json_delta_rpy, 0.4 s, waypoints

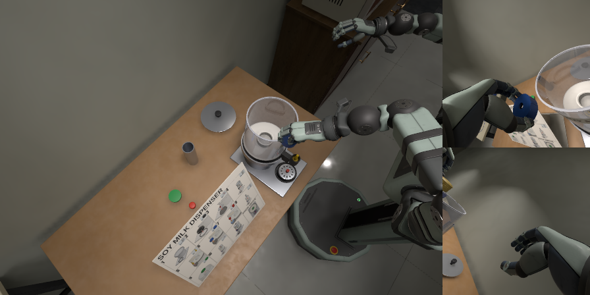R 521 -250 410, 55 46 -69, 59 37 72, 32, tips 13 17 105, 18 62 105, 4 62 105, -11 63 102. L 467 206 411, 20 11 -97, -82 -52 -23, 40, tips 13 -10 105, 20 -63 105, 6 -61 105, -8 -36 47. Base. Camera 441 560 1030, 26 -31 -91, -81 -59 -3

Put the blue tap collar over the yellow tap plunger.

{"right": {"position": {"x": 1.2, "y": 0.2, "z": -0.7}, "rotation": {"roll": 0.0, "pitch": 0.1, "yaw": 0.0}, "thumb": {"thumb_x": 0.1, "thumb_y": -0.4, "thumb_z": -0.2}, "middle": {"middle_x": 0.1, "middle_y": -0.7, "middle_z": -0.2}, "ring": {"ring_x": 0.0, "ring_y": 0.7, "ring_z": 0.0}}, "left": {"position": {"x": 1.3, "y": 0.2, "z": -0.6}, "rotation": {"roll": -0.1, "pitch": 0.0, "yaw": 0.0}, "grip": 0.31, "thumb": {"thumb_x": 1.3, "thumb_y": -24.0, "thumb_z": -4.0}, "index": {"index_x": -1.5, "index_y": 11.4, "index_z": -2.1}, "middle": {"middle_x": -0.4, "middle_y": 11.4, "middle_z": -3.4}, "ring": {"ring_x": 0.0, "ring_y": 0.4, "ring_z": 0.3}}, "base": {"forward": -56.2, "left": -79.3, "turn_left": 6.0}}
